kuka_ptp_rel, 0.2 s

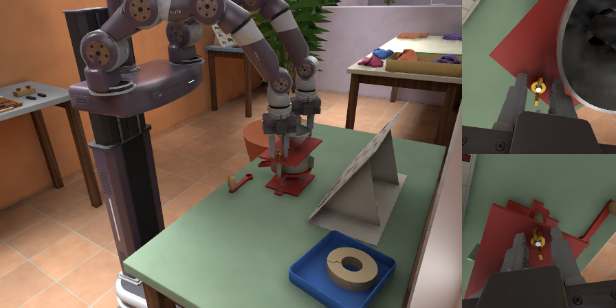R joints -26 52 26 67 0 35 88, 488 19 155, 1 0 -100, -88 -47 -1, 29. L joints 2 47 29 72 0 32 -63, 512 202 154, 0 0 -100, -88 -48 0, 29. Torso joints 838. Base. Camera 803 -874 622, -43 79 -44, 89 46 -4

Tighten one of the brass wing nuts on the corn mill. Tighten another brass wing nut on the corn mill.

R: PTP_REL {A1 -0.01, A2 -2.72, A3 -0.21, A4 1.60, A5 0.09, A6 1.32, A7 -17.40}
L: PTP_REL {A1 0.04, A2 -2.86, A3 -0.23, A4 1.74, A5 0.13, A6 1.27, A7 17.65}
